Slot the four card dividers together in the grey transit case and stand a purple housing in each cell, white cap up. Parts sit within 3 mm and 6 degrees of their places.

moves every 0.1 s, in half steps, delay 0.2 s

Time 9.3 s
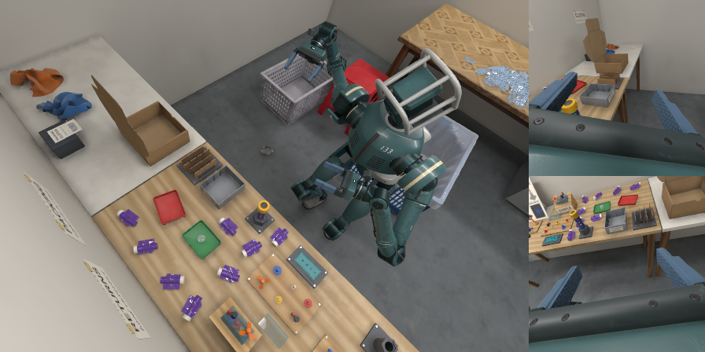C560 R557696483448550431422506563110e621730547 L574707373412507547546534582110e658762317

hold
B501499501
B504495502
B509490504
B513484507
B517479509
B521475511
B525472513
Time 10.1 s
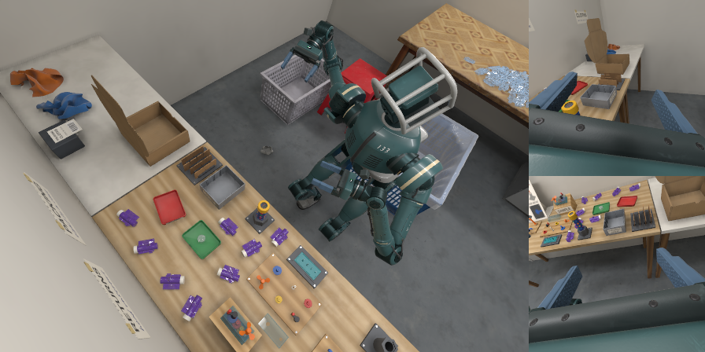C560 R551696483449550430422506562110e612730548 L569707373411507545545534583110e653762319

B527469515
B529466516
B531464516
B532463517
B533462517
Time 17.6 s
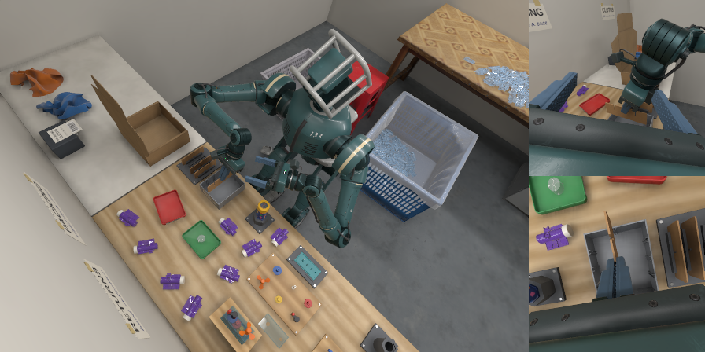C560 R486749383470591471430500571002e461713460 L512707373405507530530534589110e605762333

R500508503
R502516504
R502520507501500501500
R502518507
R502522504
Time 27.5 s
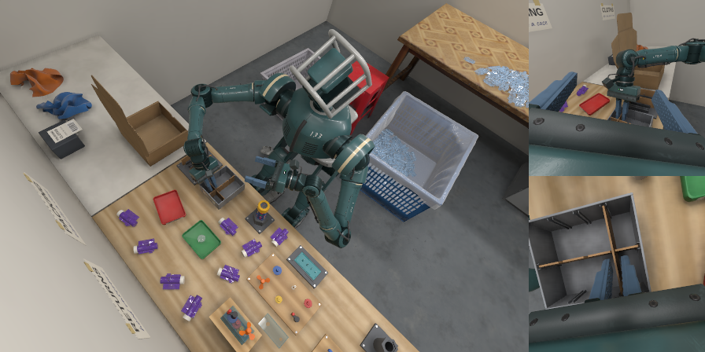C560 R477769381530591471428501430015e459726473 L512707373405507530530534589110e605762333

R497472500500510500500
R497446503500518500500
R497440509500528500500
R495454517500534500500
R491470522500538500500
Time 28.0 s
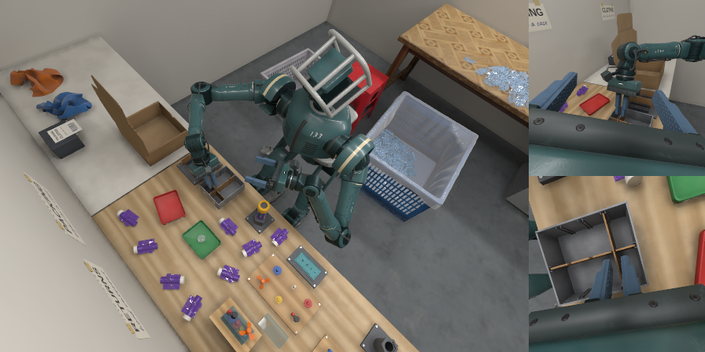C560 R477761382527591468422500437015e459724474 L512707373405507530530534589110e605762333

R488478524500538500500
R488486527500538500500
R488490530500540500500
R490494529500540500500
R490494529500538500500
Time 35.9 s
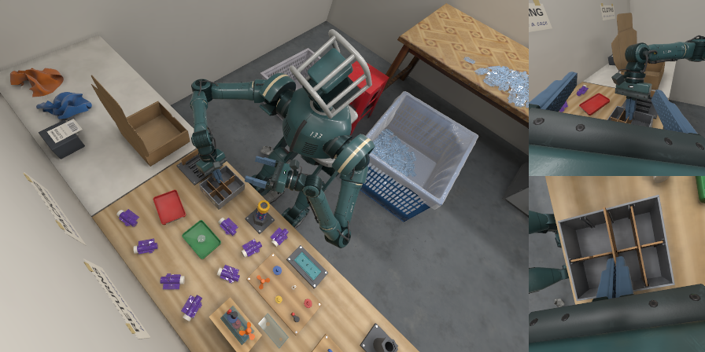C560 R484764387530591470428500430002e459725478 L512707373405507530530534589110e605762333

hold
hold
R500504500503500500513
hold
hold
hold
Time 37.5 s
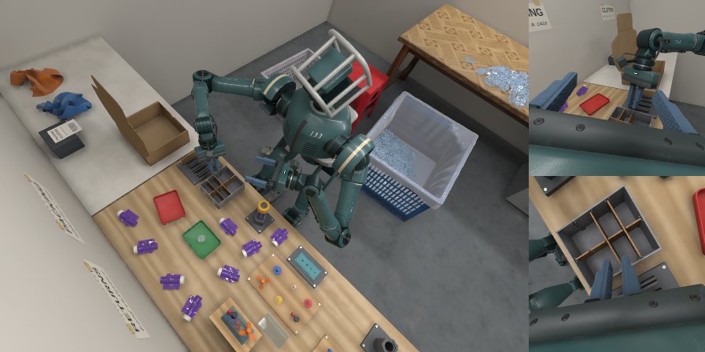C560 R479754393517591461408501461015e460720488 L513707373405507530530534589110e605762333

R471494536500538500500
R471492536500538500500
R471492536500538500500
R471492536500538500500
R471492536500540500500
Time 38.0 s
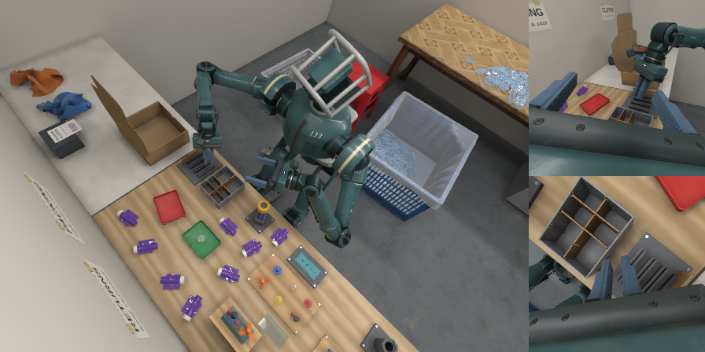C560 R471752403502590457400501495015e462718500 L512707373405507530530534589110e605762333

R471492536501540499500
R473494538503538500500
R472494539501538501500
R472494539500540500500
R473496538500540500500
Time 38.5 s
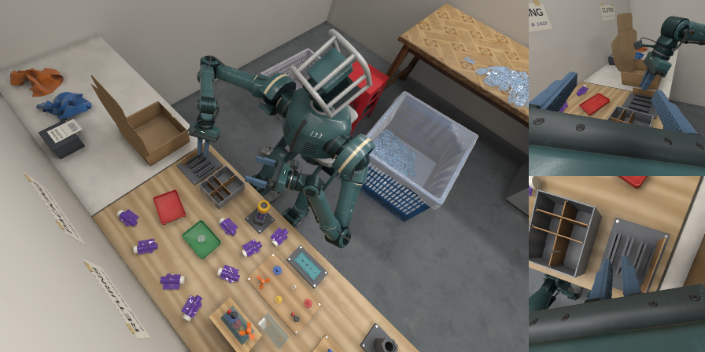C560 R464750412488591460405501530015e465716508 L512707373405507530530534589110e605762333

R473500535500538500500
R477506533500538500500
R481516529500534500500
R485526519501526501500
R492524509501516501500
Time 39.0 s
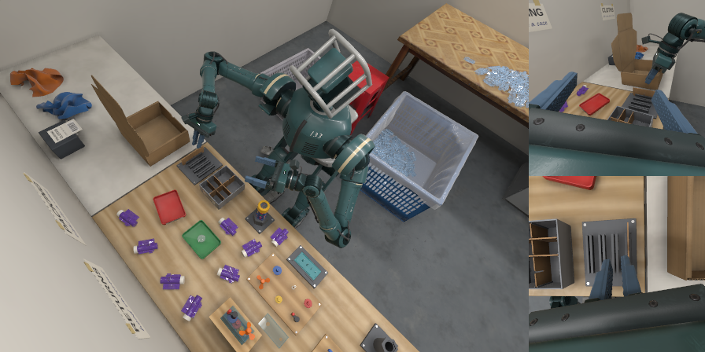C560 R456749422473590467423501564015e469716515 L512707373405507530530534589110e605762333

R497514503500508500500
hold
hold
hold
R500522500501500499500
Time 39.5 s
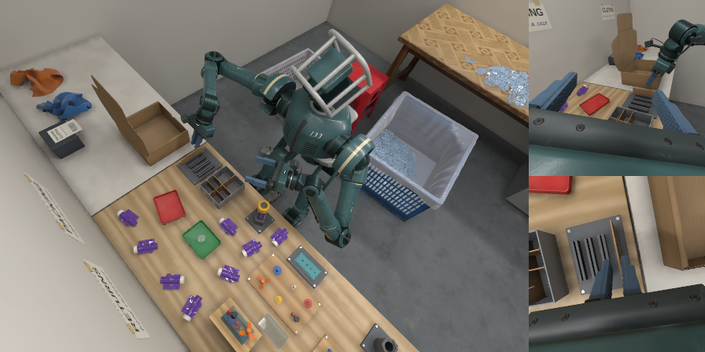C560 R454753424470590470430500572015e469717515 L512707373405507530530534589110e605762333

R500542500
R500550500503500500500
R500544500
R500536497
R500528500
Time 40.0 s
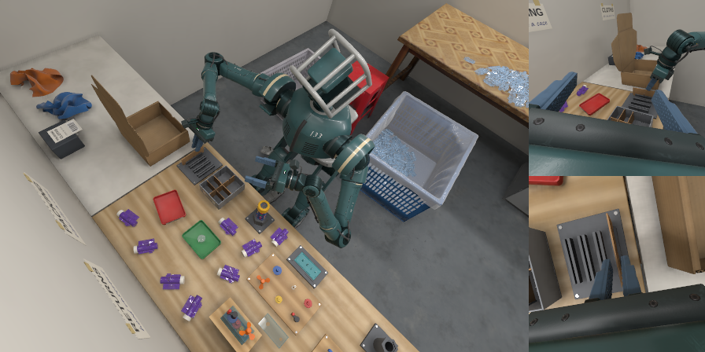C560 R454762424470591471430499572015e469719515 L512707373405507530530534589110e605762333

R500516500
hold
hold
R500498500500500500486
hold
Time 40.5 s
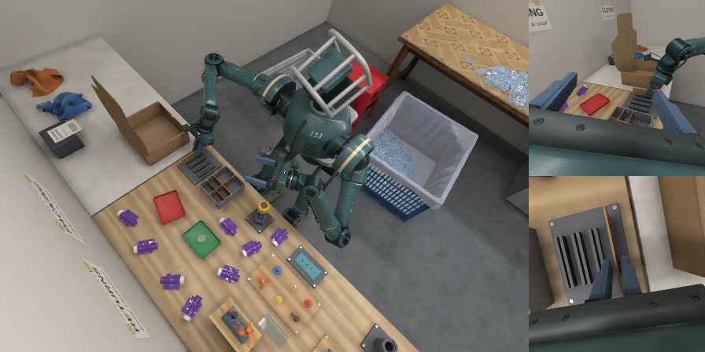C560 R455766424470591472430499572015e469719515 L512707373405507530530534589110e605762333

hold
hold
hold
hold
R500478500e499490501
R501456499500498500500e497484500
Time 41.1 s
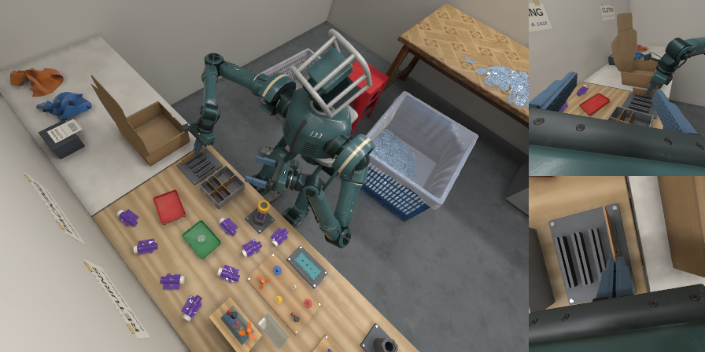C560 R455766424470591472430499572002e469719515 L512707373405507530530534589110e605762333

R508436494500490500500
R516432485500480500500
R523446478500470500500
R527466474500464500500
R530484471500462500500
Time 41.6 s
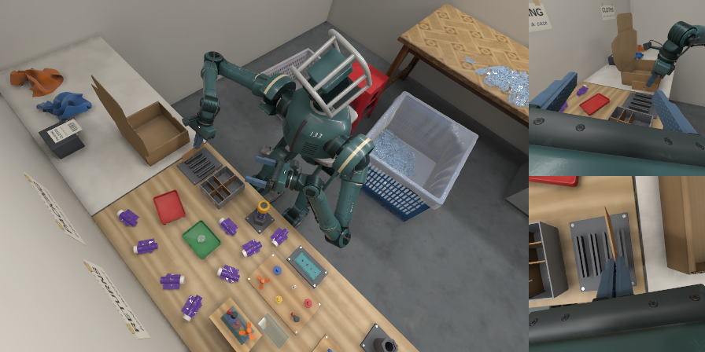C560 R457752422474591468422499562002e468716514 L513707373405507530530534589110e605762333

R532492469500462500500
R530496471500460500500
R529498472499460499500
R530498474499462499500
R532498472500462500500
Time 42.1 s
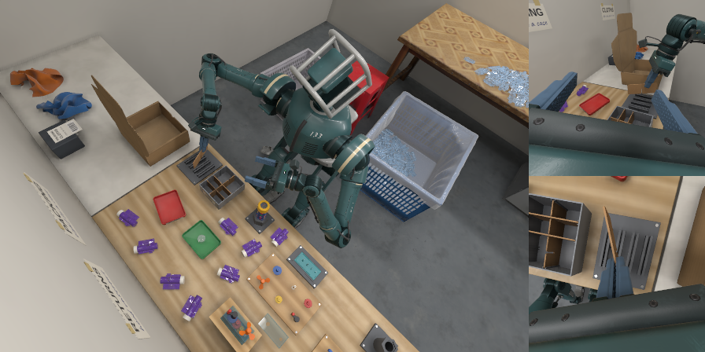C560 R465749414487591460405500531002e466716509 L512707373405507530530534589110e605762333

R532500472500460500500
R530500474500462500500
R530498474500462500500e488496475
R533498473500462500500
R533498473500462500500
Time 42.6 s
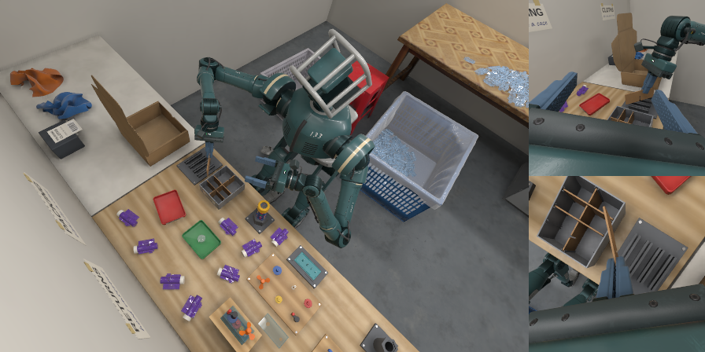C560 R474749407501591458400500496002e463716503 L512707373405507530530534589110e605762333

R532500475500460500500
R529500475499460499500
R529500475499462499500
R532500475500462500500
R532500475500462500500
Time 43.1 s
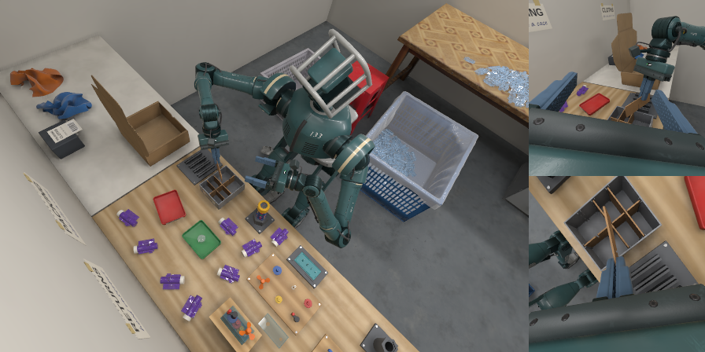C560 R482749400516591461408500462002e461717494 L512707373405507530530534589110e605762333

R530502476500462500500
R528504479500464500500
R521508484500470500500
R514512488500478500500
R507510496500488500500
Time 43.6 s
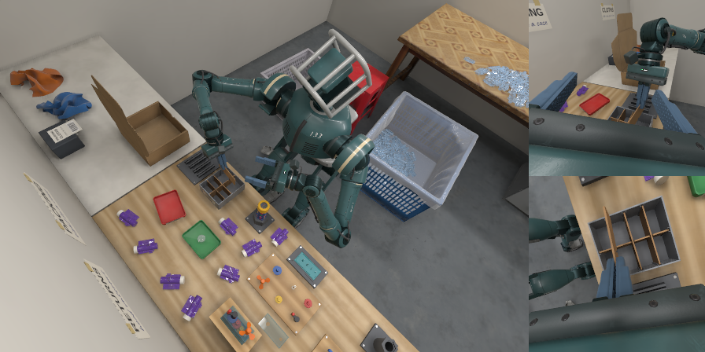C560 R489750395528591469425500434002e459719484 L512707373405507530530534589110e605762333

hold
hold
hold
R500508497
R498518496
R498526496503500500500
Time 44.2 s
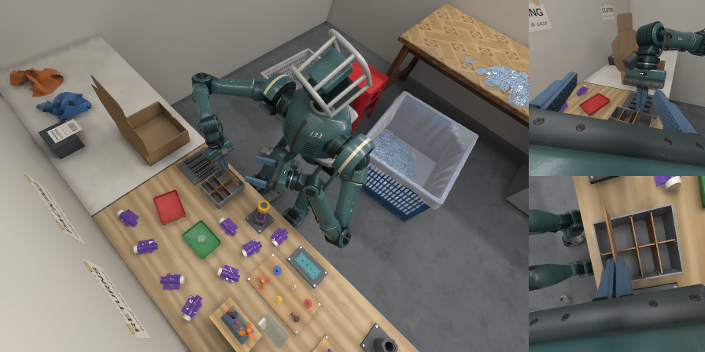C560 R490751394529591470428500430002e459719482 L512707373405507530530534589110e605762333

R499528499e500504500
R500532500e500506508
R499538501
R500542500
R500542500
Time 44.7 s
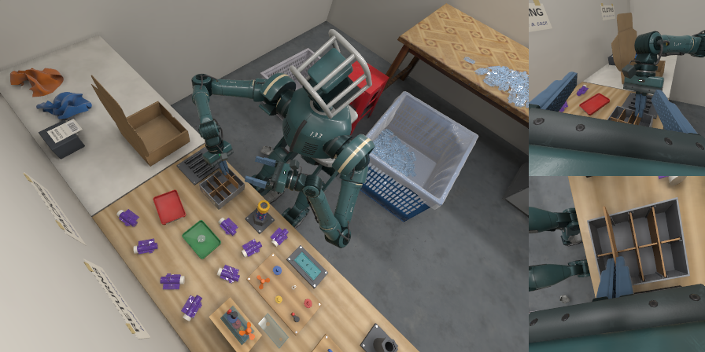C560 R490757394529591471428501430002e459721482 L513707373405507530530534589110e605762333

R500536500
R500528500
R500516500
hold
hold
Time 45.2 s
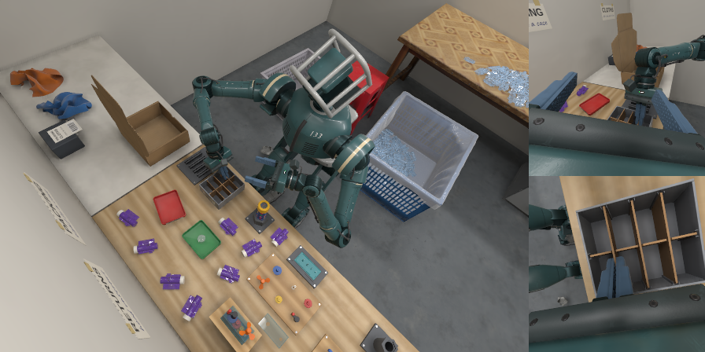C560 R490768394529591471428501430002e460725484 L512707373405507530530534589110e605762333

R500502500500500500513
hold
hold
R500500500
R500496500
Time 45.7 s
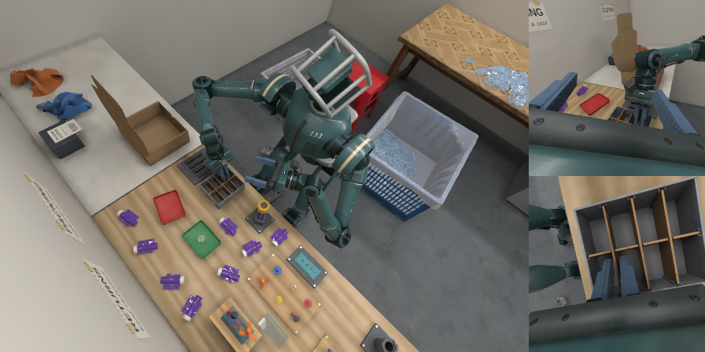C560 R490768394529591471428501430015e460725484 L512707373405507530530534589110e605762333

R500472500
R500444500
R500418500501500501500
R501408501503500503500
R501416501504500504500
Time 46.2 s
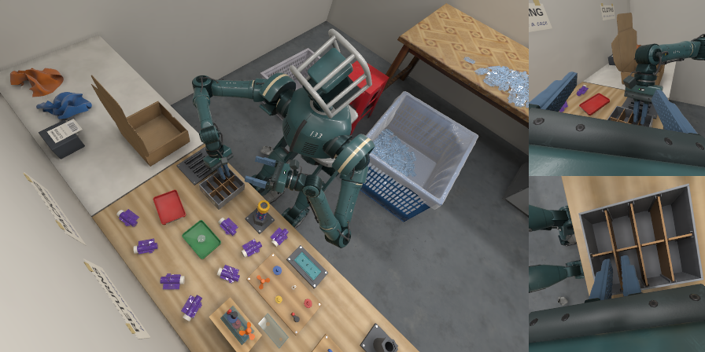C560 R490760394529591471428501430015e459722482 L512707373405507530530534589110e605762333

R500438503504500504500
R499466501
hold
hold
hold
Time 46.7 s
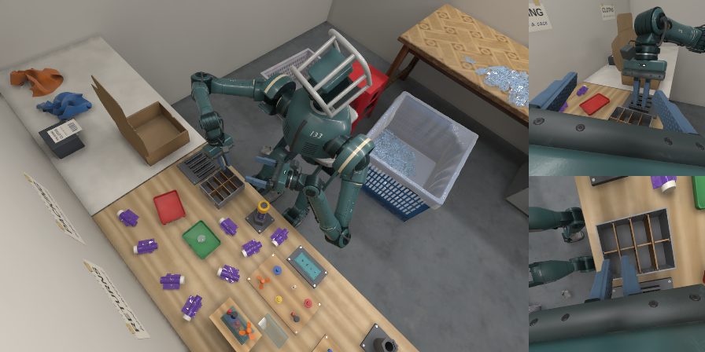C560 R490744394527593473428500430015e459716479 L513707373405507530530534589110e605762333

hold
R500500500
R500494500e501486499 L500494500
R500482500e500474500 L500482500e499482499
R500468500e500464500 L500468500e499468499
R500458500e500460500 L500456500e496458499
R500448500e500454497 L500446500e491450497
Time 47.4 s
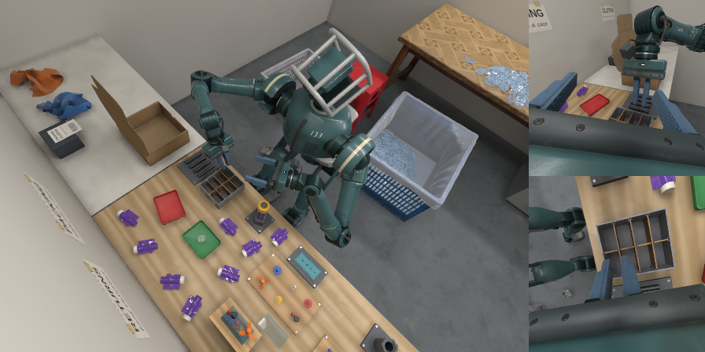C560 R490742394527593474428501430015e459711479 L512704373405507530530534589110e605758333

R500448500e500454497 L500448500e494450497
R500454500e500456497 L500456500e499456499
R500462500e500460500 L500462500e501462501
R500460500e500458500 L500460500e501460501
R500458500e500456500 L500458500e501458501
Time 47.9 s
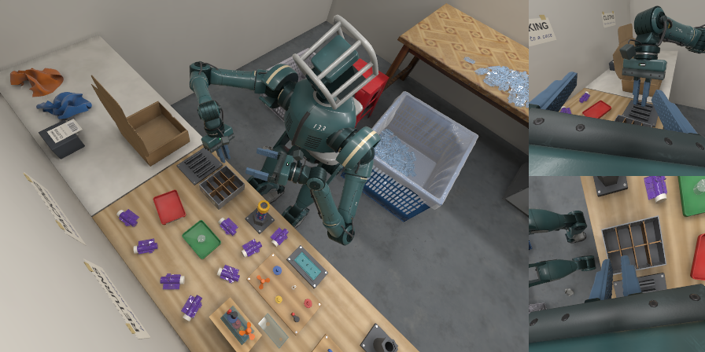C560 R490729394527593473428501430015e459700479 L512691373405507530530534589110e604746333

R500454500e500454500 L500456500e500456500
R500456500e500456500 L500456500e500456500
R500458500e500458500 L500458500e500458500
R500460500e500458500 L500458500e500458500
R500460500e500458500 L500458500e501458501
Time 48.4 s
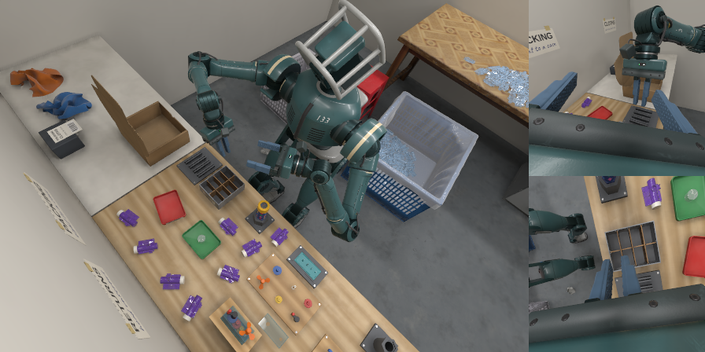C560 R490719394527593473428501430015e459690479 L512681373405507530530534589110e604737333

R500456500e500456500 L500456500e501456501
R500458500e500456500 L500458500e504458501
R500466500e500460503 L500468500e509464505
R500480500e500474503 L500482500e507478504
hold
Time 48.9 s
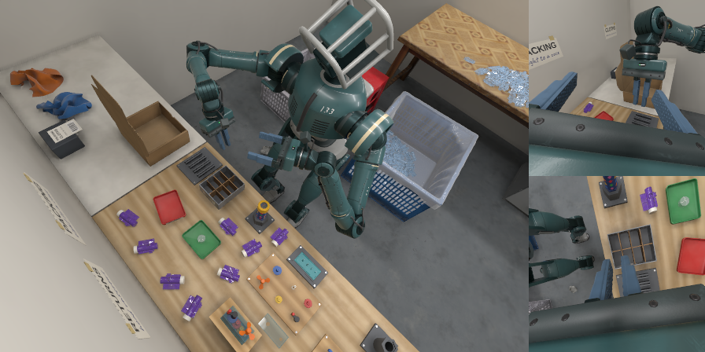C560 R490708394527593473428501430015e459679479 L512670373405507530530534589110e604726333

hold
hold
R500498500
hold
L500498500 B502501500
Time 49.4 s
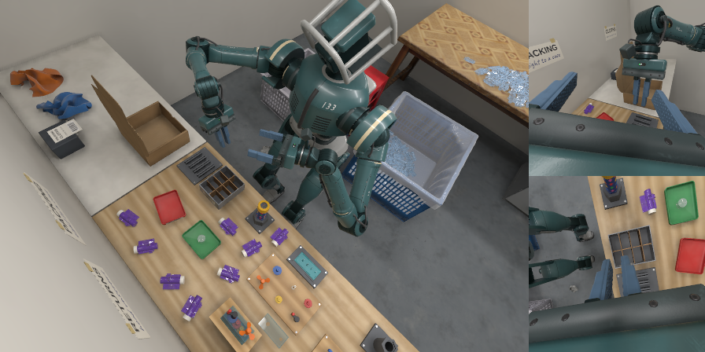C560 R490705394527593473428501430015e459676479 L512668373405507530530534589110e605723333

B509505500
B521510500
B533516500
B544521500
B552525500
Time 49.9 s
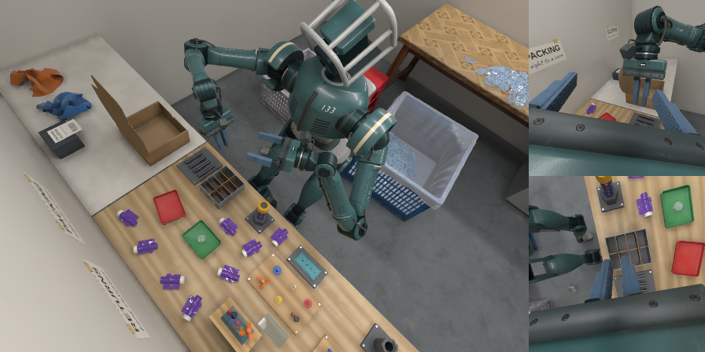C560 R488705389527593473428500430015e457676475 L511667367405507530530534589110e604723329

B556528500
B558529500
B557527500
B552525500
B544521500
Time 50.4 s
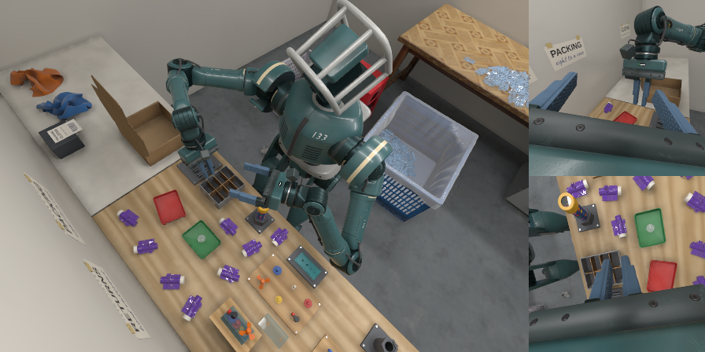C560 R477705359527593473428501430015e447676447 L500668337405507530530534589110e594723301

B534516500
B522511500
B509505500
hold
hold
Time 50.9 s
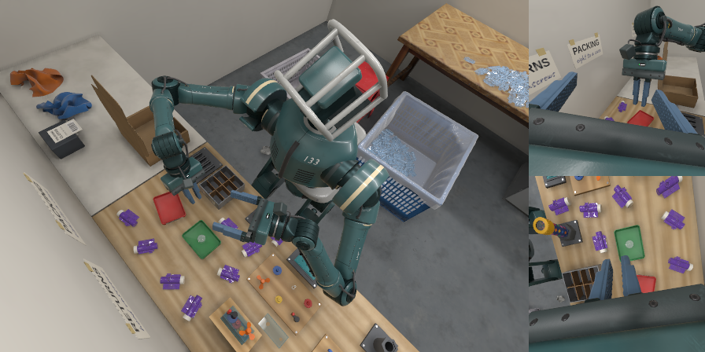C560 R470705339527593474428501430015e439676425 L492668318405507530530534589110e585723279

hold
hold
hold
hold
R498516484504494504530
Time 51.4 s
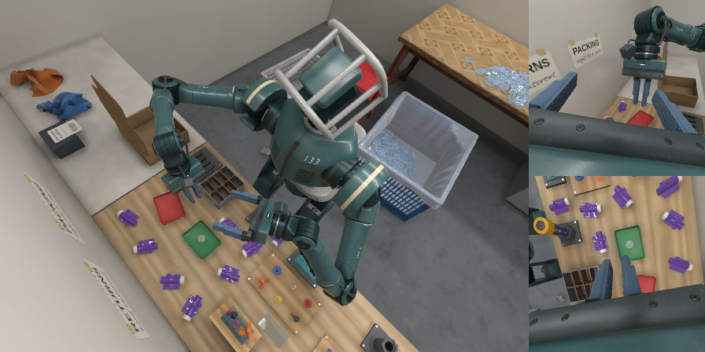C560 R470705340527593473428501430015e439676425 L493668318405507530530534589110e585723279

R495534468510486510500
R493550449513478515500
R491558442513476518500
R491562439515474519500
R489562438515474522500
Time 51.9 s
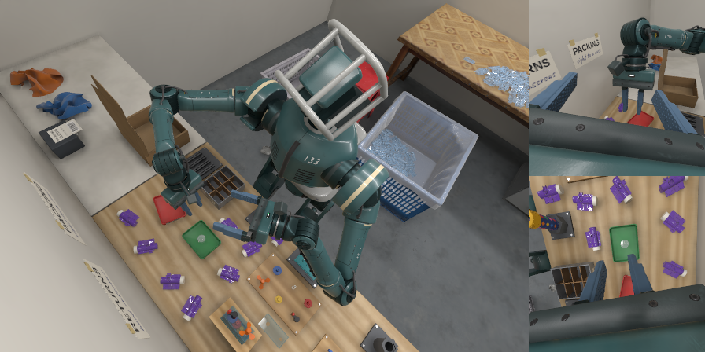C560 R469713332522596483437500423037e439677415 L493668318405507530530534589110e585723279

R488562437514472524500
R488560437512474522500
R487562435511474524500
R487562435508474524500
R487562435508472524500
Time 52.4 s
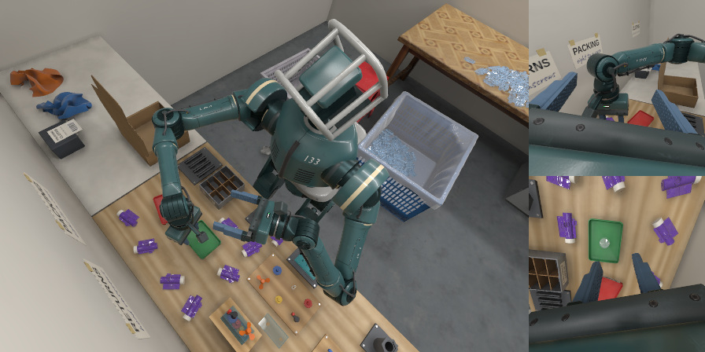C560 R467729316505600499457501410045e445679392 L493668318405507530530534589110e585723279

R488560434507472525500
R488562434505474527500
R487564435504474525500
R485564440502474524500
R487564444502474524500
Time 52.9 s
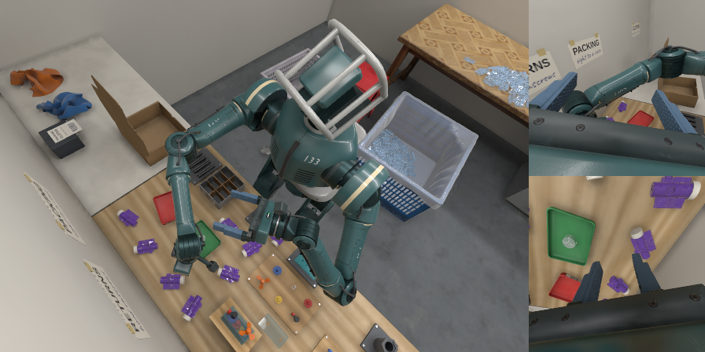C560 R463747297480598504483501402045e461683369 L493668318405507530530534589110e585723279

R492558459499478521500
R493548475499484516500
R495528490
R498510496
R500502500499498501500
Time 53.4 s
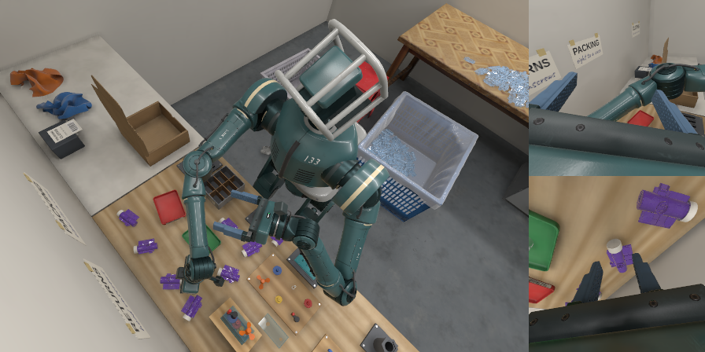C560 R461760289465594501499501400045e471689361 L493668318405507530530534589110e585723279

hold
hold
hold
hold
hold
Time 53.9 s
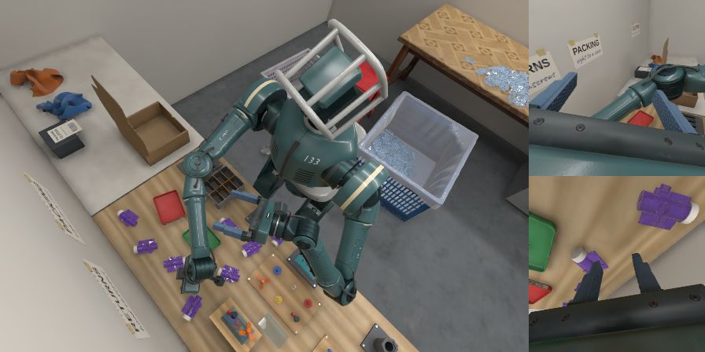C560 R461760288465594500500500400045e471690361 L493668318405507530530534589110e585723279

R489500523500492494524
R478500550500482489500
R464500573500474486500
R466500580501470484500
R471500569502472486500
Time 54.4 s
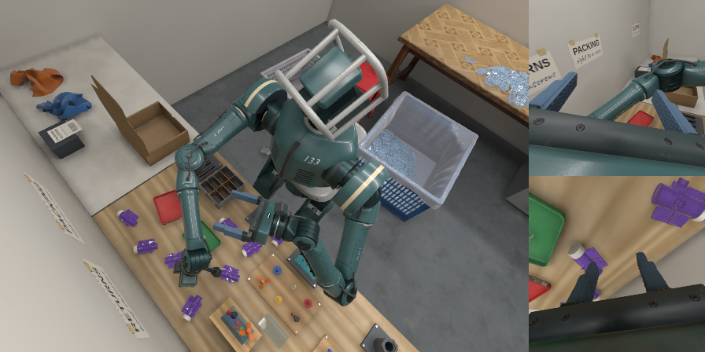C560 R458760295469595497508500400061e464689366 L493668318405507530530534589110e585723279

R479502552502478489500
R490504529
hold
hold
hold
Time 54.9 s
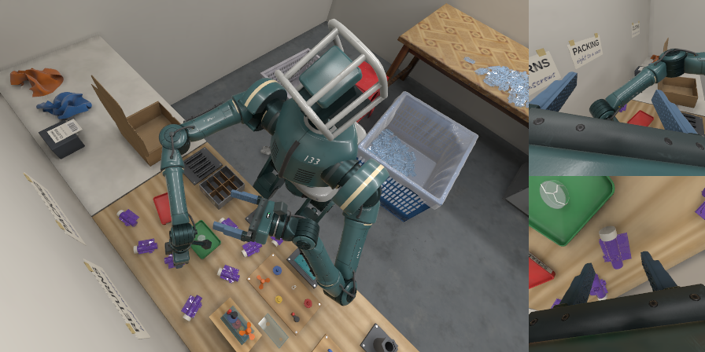C560 R453761309479598494526499404069e450688384 L493668318405507530530534589110e585723279

R497526500
R494550500500498500500
R493560502
R494552500
R496542499501500501500
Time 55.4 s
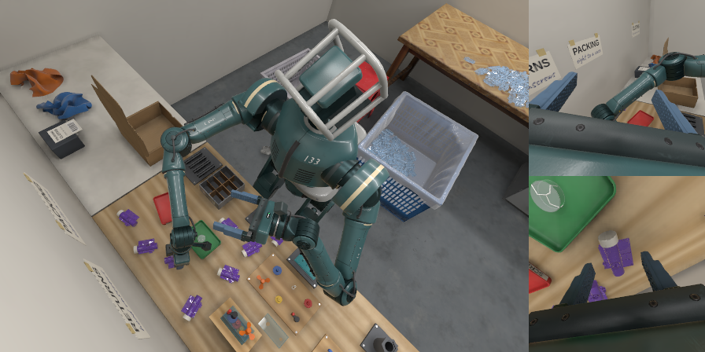C560 R452769309479598494527500404069e451692383 L493668318405507530530534589110e585723279

R497532500
R499518499
hold
R500500500
R500500500500500500460
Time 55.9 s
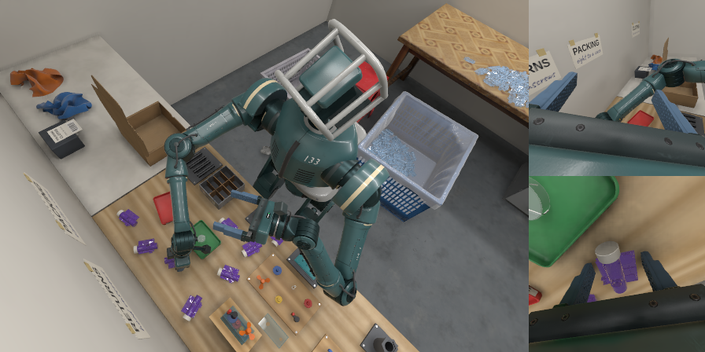C560 R451776308479598495527501404069e453695382 L493668318405507530530534589110e585723279

R500500500500500500460
R500500500500500500460
R500500500500500500460
R499500501500500500490
R500500500500500500490
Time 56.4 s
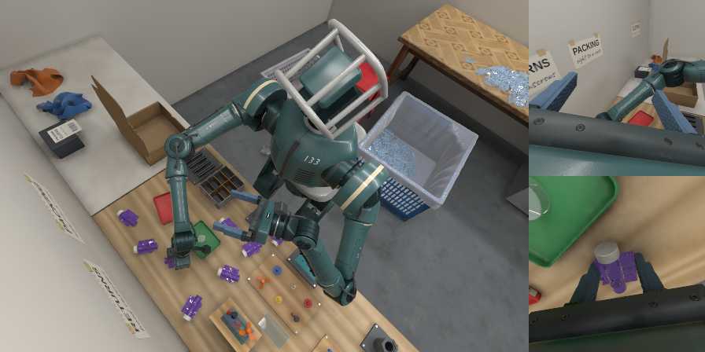C560 R451776308479598495527501404049e453695382 L493668318405507530530534589110e585723279

R500500500500500500490
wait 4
R501480499
R501460493500498500500
R505458466499490499500
R508474442499482499500
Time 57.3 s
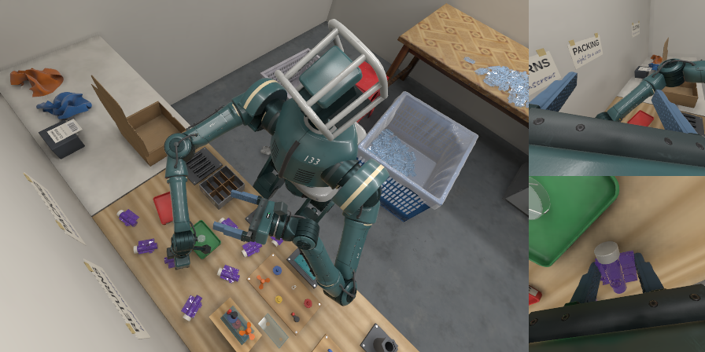C560 R451775308479598495527501404049e453695382 L493668318405507530530534589110e585723279

R507502440500482500500
R504528457500486500500
R502540480500490500500
R501532493
R500518500
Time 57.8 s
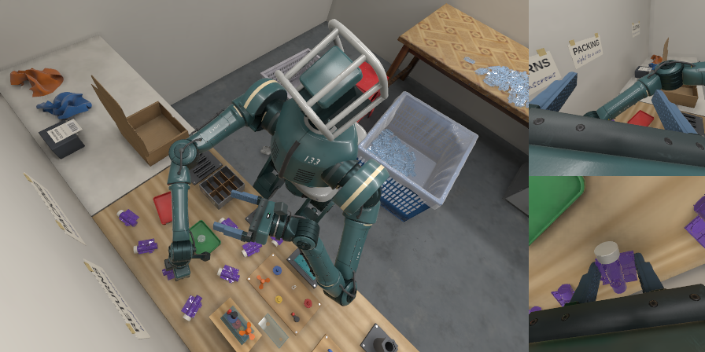C560 R453772297480598492538500408049e459694374 L493668318405507530530534589110e585723279

R500506500
hold
hold
R500500500500500500519
hold
hold
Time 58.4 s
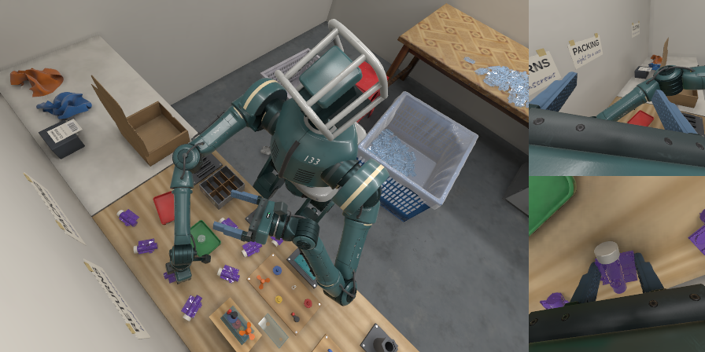C560 R453776296480598491540500409049e461697372 L493668318405507530530534589110e585723279

hold
hold
hold
R500486500
R503462503499500501500
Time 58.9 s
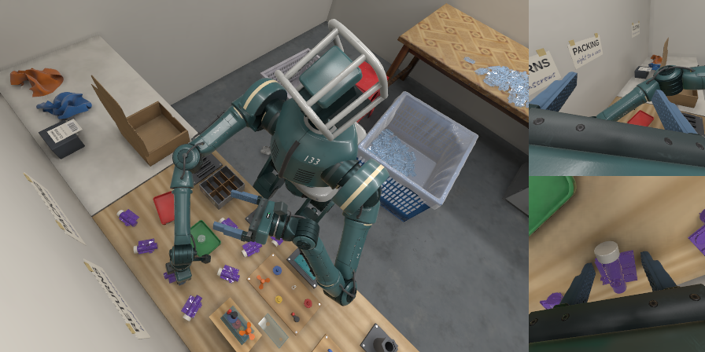C560 R453776296480598491540500409068e461697372 L493668318405507530530534589110e585723279

R516442509496500507500
R535436519493500513500
R546448527493500516476
R543466527493500516500
R533484520496500510500
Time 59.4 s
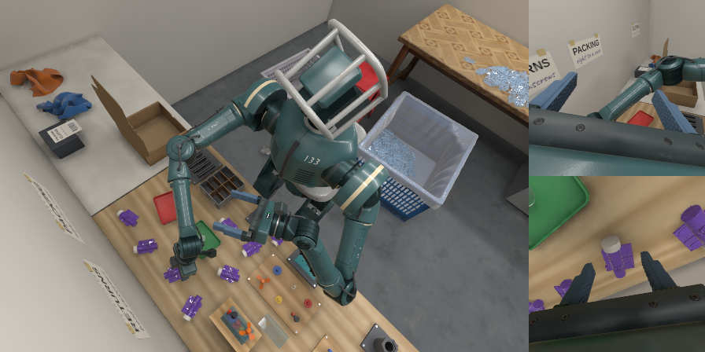C560 R458764299474596488541499409067e456691376 L493668318405507530530534589110e585723279

hold
hold
hold
R500500500500500500500
hold
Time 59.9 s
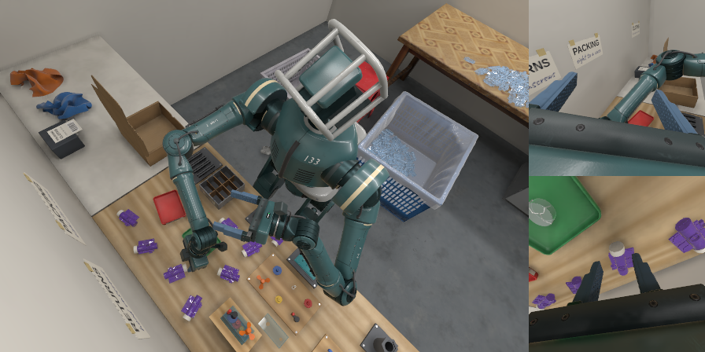C560 R463761302468594485541499409044e454687378 L493668318405507530530534589110e585723279

hold
R494526497501500501500
R489550495
R489560495501500501500
R489552495
R493542496
R491532497
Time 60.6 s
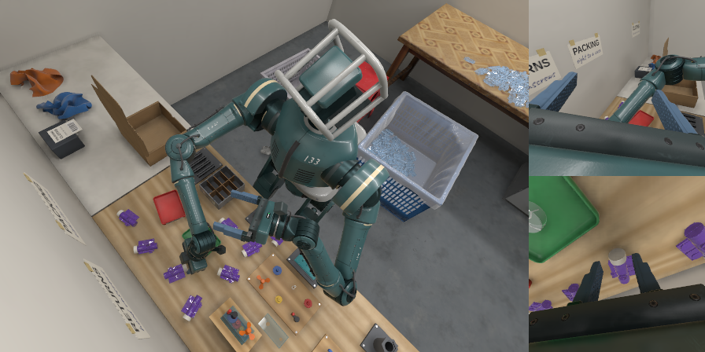C560 R461769302468594486540500409044e456691377 L493668318405507530530534589110e585723279

R493518499
hold
hold
R501500501500500500460
R500500500500500500460
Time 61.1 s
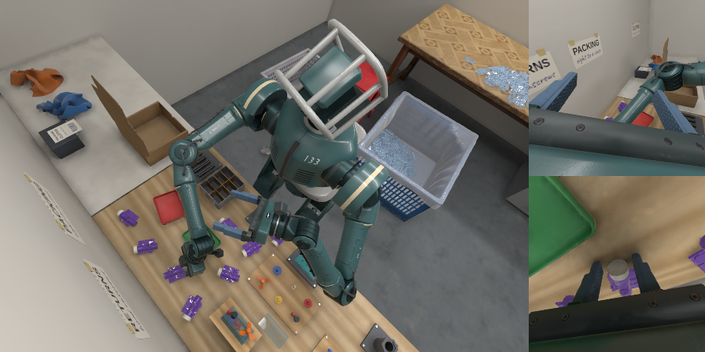C560 R459776301467594486541501409044e457695376 L493668318405507530530534589110e585723279

R500500500500500500460
hold
hold
hold
hold
